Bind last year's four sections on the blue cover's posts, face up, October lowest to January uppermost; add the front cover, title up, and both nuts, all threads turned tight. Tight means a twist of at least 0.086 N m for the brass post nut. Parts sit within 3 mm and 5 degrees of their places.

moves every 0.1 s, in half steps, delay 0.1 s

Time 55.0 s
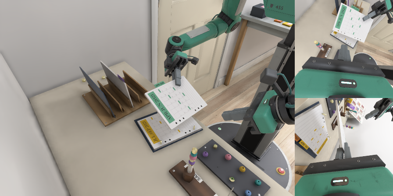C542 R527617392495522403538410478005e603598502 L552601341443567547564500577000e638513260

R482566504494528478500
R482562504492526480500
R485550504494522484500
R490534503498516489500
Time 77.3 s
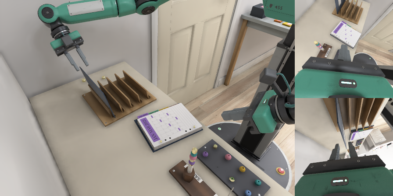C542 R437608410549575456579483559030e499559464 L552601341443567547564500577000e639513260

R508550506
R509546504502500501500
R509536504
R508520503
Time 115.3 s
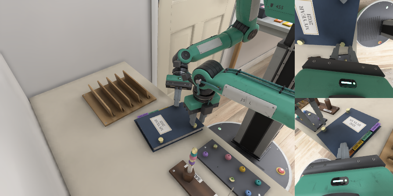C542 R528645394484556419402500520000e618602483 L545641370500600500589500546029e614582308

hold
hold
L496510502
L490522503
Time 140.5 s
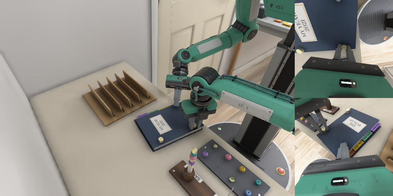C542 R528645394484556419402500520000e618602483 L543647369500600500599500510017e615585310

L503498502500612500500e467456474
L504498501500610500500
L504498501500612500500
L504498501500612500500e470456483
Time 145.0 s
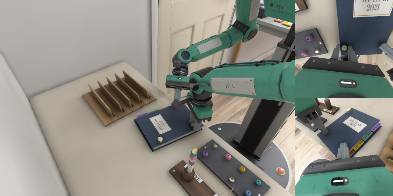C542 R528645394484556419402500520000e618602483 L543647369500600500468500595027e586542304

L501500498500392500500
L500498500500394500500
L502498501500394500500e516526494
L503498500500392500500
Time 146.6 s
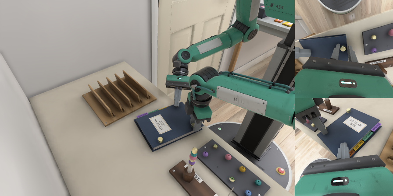C542 R528645394484556419402500520000e618602483 L543647370500600500534500406027e604570303

L503498500500392500500e526536511
L503500500500408500500
L500500500500434500500
L500502500500462500500
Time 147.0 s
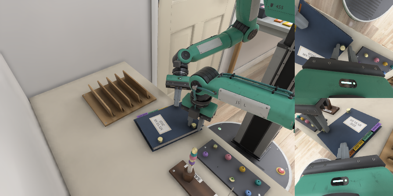C542 R528645394484556419402500520000e618602483 L543647369500600500583500444027e608575305

hold
L502498501499496502500
hold
L502498501500500500483
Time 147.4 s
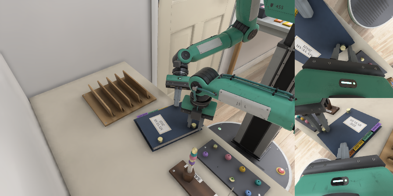C542 R528645394484556419402500520000e618602483 L543647369500600500592500460027e610577306

hold
hold
hold
L500498500500524500500
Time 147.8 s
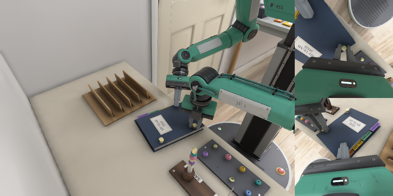C542 R528645394484556419402500520000e618602483 L543647370500600500592500460017e609577306

L500498500500566500500e481472486
L500498500502598501500
L500498500502608501500e470456483
L500498500499612502500
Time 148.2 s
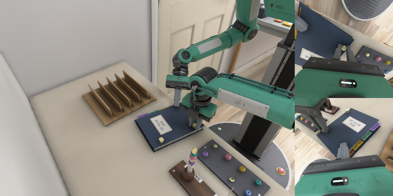C542 R528645394484556419402500520000e618602483 L543647370500600500569500428017e606573304

L500498500499610502500
L500498500499610502500e474460491
L500498500500610500500
L501498498500610500500
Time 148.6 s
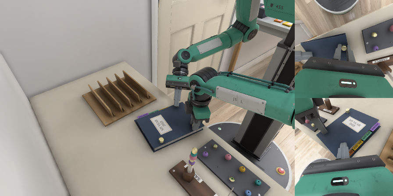C542 R528645394484556419402500520000e618602483 L543647370500600500497500400017e601565302

L501498498499610502500e475460497
L501498498499610502500
L501496498499610502500
L501496498500610500500e477464501
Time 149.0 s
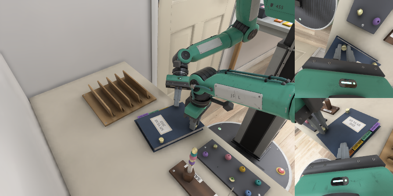C542 R528645394484556419402500520000e618602483 L543647370500600500427500431017e596557302

L500496497500610500500
L498496499499612502500
L498496499499612502500e478466506
L500496500499610502500
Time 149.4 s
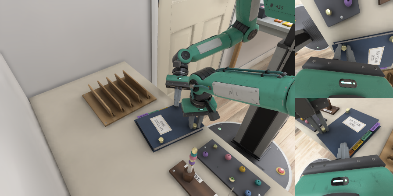C542 R528645394484556419402500520000e618602483 L543647370501600500400501503017e592551302

L500496500500610503500
L500496500502610501500e484470506
L499496502500612500500
L499496502499612502500
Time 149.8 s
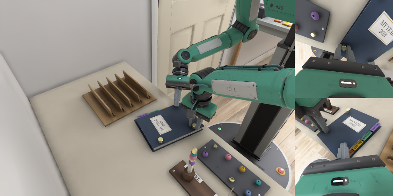C542 R528645394484556419402500520000e618602483 L543647369500600500432500573017e588545303

L499496502500612503500e483472510
L500496503502612501500
L499496504502610501500
L502496504500610500500e487478511
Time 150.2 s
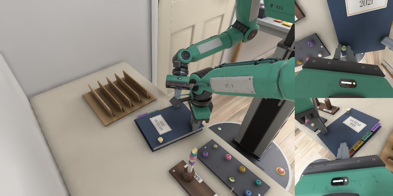C542 R528645394484556419402500520000e618602483 L543647369500600500504500600018e584539306

L502498504500610500500
L502498504500588500500
L504498505502546501500
L503498502
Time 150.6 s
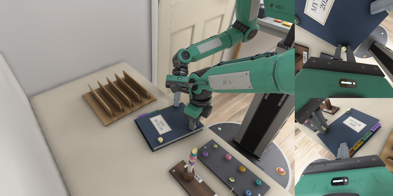C542 R528645394484556419402500520000e618602483 L543647369500600499569500572017e582535308

hold
hold
L503498502501502498513
hold
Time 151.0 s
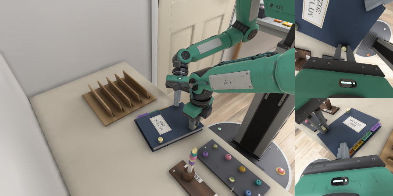C542 R528645394484556419402500520000e618602483 L543647369499600500574501568017e582535307

L503498500500500500500
hold
L501486498500498500500
L503462500500496500500e496468492
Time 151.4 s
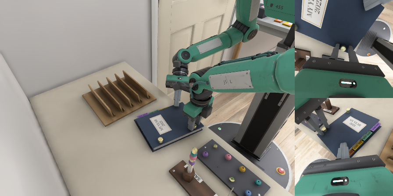C542 R528645394484556419402500520000e618602483 L543647370500600500574500567030e582535307

L492452494500490500500
L473458486500478500500
L455476477500468500500
L444488472500464500500
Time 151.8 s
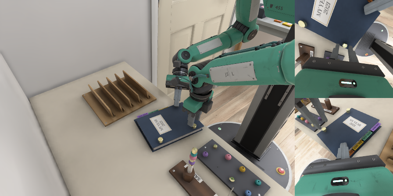C542 R528645394484556419402500520000e618602483 L539639368500600500566500575030e582530305

L441496470500464500500
L438498470500464500500
L436500469500464500500e496516516
L437500467500464500500e493514520
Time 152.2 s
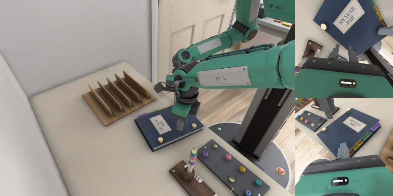C542 R528645394484556419402500520000e618602483 L526638361500600500544500590030e582533307

L442502468500464500500e491516523
L443504469500466500500
L455506477499472502500
L473512486499480502500
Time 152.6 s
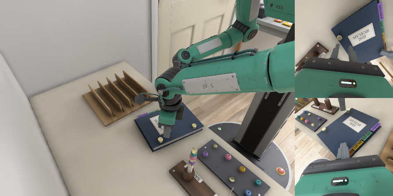C542 R528645394484556419402500520000e618602483 L515639356501600500523499597030e580535311

L487512493499464502500
L495504496500428500500e497504508
L500500500500400500500
L503498500500390500500
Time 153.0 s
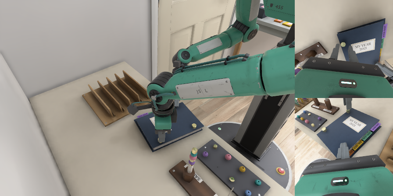C542 R528645394484556419402500520000e618602483 L511641354500600500483500598030e580538314

L503500500500390500500e508516496
L503498500500390500500
L503498500500388500500
L503498500500388500500
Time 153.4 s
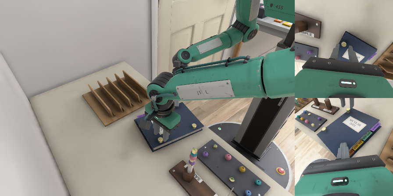C542 R528645394484556419402500520000e618602483 L511641354500600500418500557030e581540313

L502498501500388500500e499502502
L502500501500390500500
L501498498501388498500e498500503
L503498500501388498500
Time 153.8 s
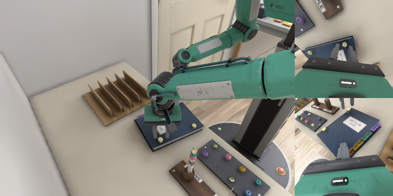C542 R528645394484556419402500520000e618602483 L511641354500600500400500490030e581541313

L501498498500388500500
L503500500500390500500e499502502
L503498500500388500500
L502498501500388500500
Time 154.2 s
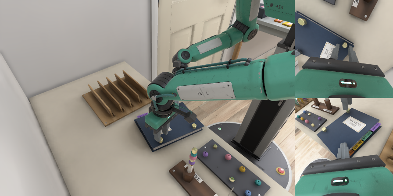C542 R528645394484556419402500520000e618602483 L511641354500600500438500422030e581541313

L502500501501388498500e502504501
L501498498501388498500
L501496498500390500500e497498500
L503498500500390500500
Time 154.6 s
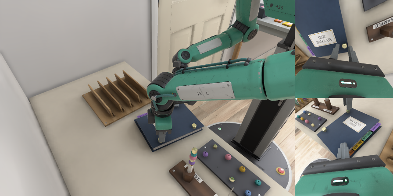C542 R528645394484556419402500520000e618602483 L511641354500600500513500401030e581541313

L502498501500388500500e499500502
L503500500500388500500
L502498501500388500500
L503498500500388500500e499502502
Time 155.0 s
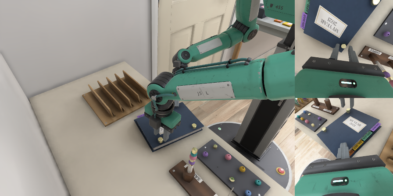C542 R528645394484556419402500520000e618602483 L511641354500600500586500448030e582542312

L503498500500388500500
L501498498500390500500
L502500501500390500500e502504501
L501498498500388500500
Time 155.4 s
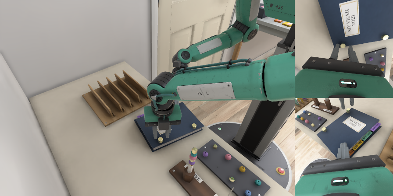C542 R528645394484556419402500520000e618602483 L511641354500600500599500516030e582542312

L503498500500412500500e500498500
L503498500500454500500
hold
hold
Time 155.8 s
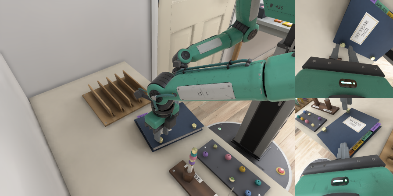C542 R528645394484556419402500520000e618602483 L511641354500600500572500569030e582542312

hold
L500512497500500500497
L498524496500500500497
L500528497
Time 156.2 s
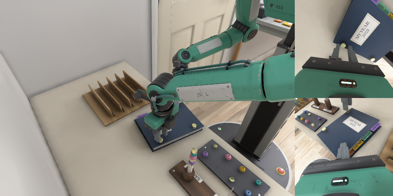C542 R528645394484556419402500520000e618602483 L510643353500600500572500569027e582543313

L500522500
hold
L502502501
hold
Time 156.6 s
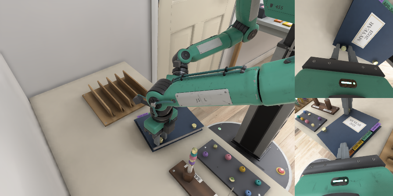C542 R528645394484556419402500520000e618602483 L510646353500600500572500569027e582546315

L503498500502500501487
hold
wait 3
L502500501500500500495
L500500500500526500500
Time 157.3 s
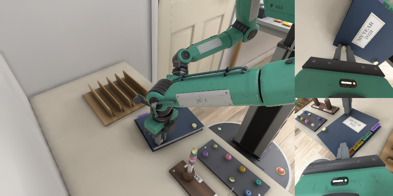C542 R528645394484556419402500520000e618602483 L510646353500600500572500569017e582546315

L500500500500568500500e496498505
L502500501499602502500
L502500501499614502500
L502500501500614500500e500498503
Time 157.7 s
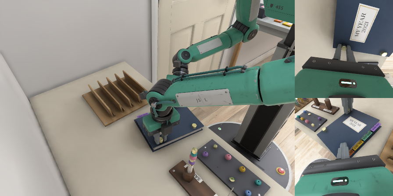C542 R528645394484556419402500520000e618602483 L510646353500600500597500524017e582546315

L502500501500614500500
L502500501500616500500e500498503
L502500501500616500500
L502500501500616500500e498498503
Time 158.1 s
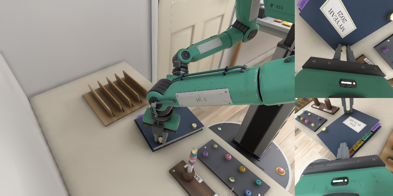C542 R528645394484556419402500520000e618602483 L510646353500600500589500455017e582546315

L502500501502614501500
L502500501500614500500e502498501
L502500501500616500500
L502500501500616500500e500498503
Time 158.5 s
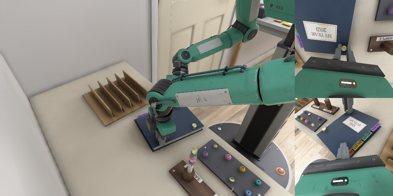C542 R528645394484556419402500520000e618602483 L510647353500600500517500401017e581545315

L502500501502614501500
L502500501500614500500e500498503
L502500501500616500500
L502500501500616500500e500498503
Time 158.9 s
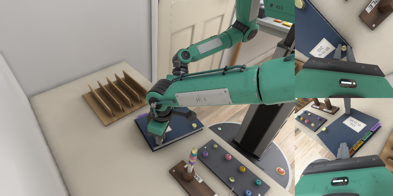C542 R528645394484556419402500520000e618602483 L510647353500600500447500415017e581545316

L502500501502614501500
L502500501502614501500e500500500
L502500501502616501500
L500500500499616502500e499500502
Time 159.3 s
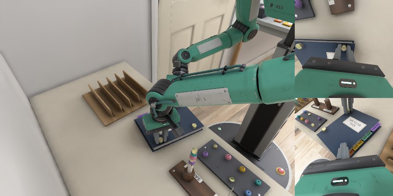C542 R528645394484556419402500520000e618602483 L510647353500600500402500480017e581545316

L500500500499616502500
L500500500502616501500e503498500
L500500500502614501500
L500498500500614503500
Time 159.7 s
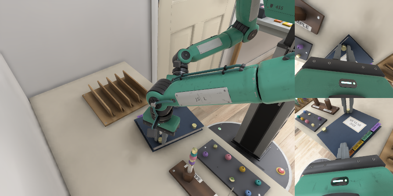C542 R528645394484556419402500520000e618602483 L510647353500600500420500559017e581545316

L500498500500614503500e501498498
L500498500500616500500
L502498501500616500500e499498502
L502498501500590503500
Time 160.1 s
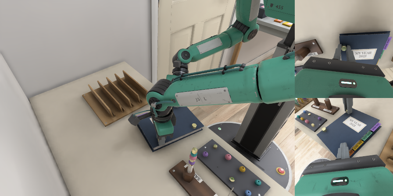C542 R528645394484556419402500520000e618602483 L510647353501600500489500599017e581545316

L502498501502546501500
hold
hold
hold
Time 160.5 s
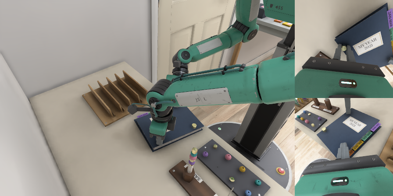C542 R528645394484556419402500520000e618602483 L510647353500600500530500595017e581545315

L503498500500500500510
hold
L501498498
hold
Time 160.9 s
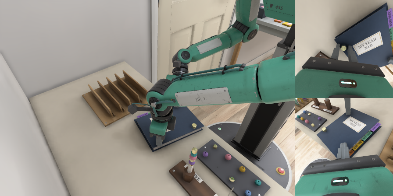C542 R528645394484556419402500520000e618602483 L510647353500600500530500595027e581545315

L501500498500476500500
L503500500500432500500e498500503
L503498500500400500500
L502496501500388500500
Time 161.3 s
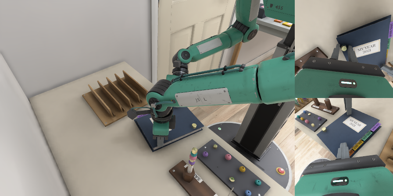C542 R528645394484556419402500520000e618602483 L510647353500600500500500600027e581545316

L503500500500388500500e499502502
L503500500500388500500
L500498500500386500500
L502498501500386500500e502502501
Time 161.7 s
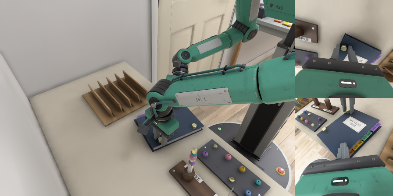C542 R528645394484556419402500520000e618602483 L510647353500600500421500561027e581545315

L501498498500388500500
L503498500500386500500e495498504
L503498500501388498500
L502496501501388498500
